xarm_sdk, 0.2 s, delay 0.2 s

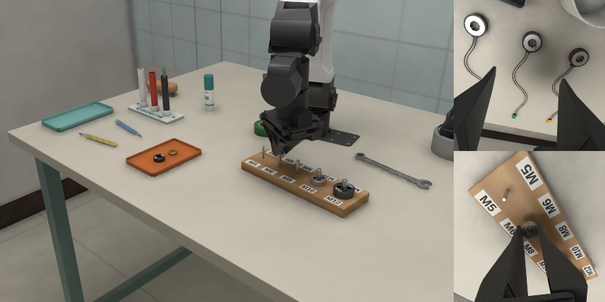R 284 -279 56, -3 1 -100, -82 58 3, 19. L 397 294 115, -1 3 -100, 2 100 3, 75. Camera 1066 113 491, -75 -49 -45, -54 84 -2
right.set_servo_cartesian([284.3, -279.0, 56.1, 178.4, -0.3, -125.3])
right.set_gripper_position(215)
left.set_servo_cartesian([397.1, 294.1, 115.3, 178.5, -0.6, 178.9])
left.set_gripper_position(850)

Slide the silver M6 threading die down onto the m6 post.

right.set_servo_cartesian([283.6, -279.0, 36.3, 179.2, -0.3, -125.1])
right.set_gripper_position(165)
left.set_servo_cartesian([397.2, 293.9, 115.4, 178.5, -0.6, 178.9])
